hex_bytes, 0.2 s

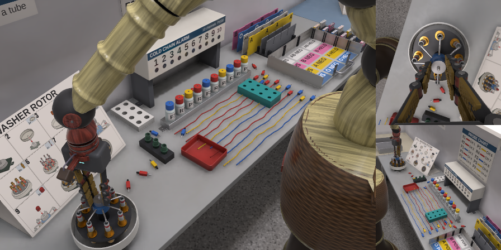R -225 711 551, 0 100 -1, -97 1 26, 28. Base. Camera 871, 0 65 76, 100 0 0

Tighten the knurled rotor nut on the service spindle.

8047FF7F77F57EDD59E0D800800800
